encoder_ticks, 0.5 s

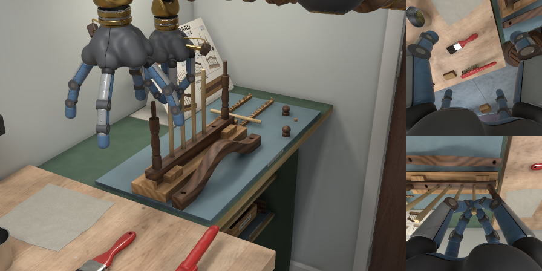R joints -62 91 95 79 89 85 138, 741 57 256, 0 0 -100, 91 42 0, 5, tips 0 -12 177, 12 0 177, 0 13 177, -13 0 177. L joints 54 102 -95 88 -78 85 -57, 746 382 350, 0 0 -100, 0 -100 0, 195, tips 0 110 179, 110 0 179, 0 -110 179, -110 0 179. Torso joints 454. Base. Camera 399 1294 777, 18 -88 -44, -98 -20 -1
1344,3079,3125,2945,3055,3017,3624,5,0,-12,177,12,0,177,0,13,177,-13,0,177,2660,3211,964,3050,1164,3017,1402,195,0,110,179,110,0,179,0,-110,179,-110,0,179,454,0,0,2048

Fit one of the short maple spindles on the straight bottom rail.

1350,3061,3139,2939,3070,2999,3622,0,0,11,162,-22,1,152,1,-22,150,20,1,152,2660,3211,964,3049,1164,3017,1401,195,0,110,179,110,0,179,0,-110,179,-110,0,179,454,0,0,2048
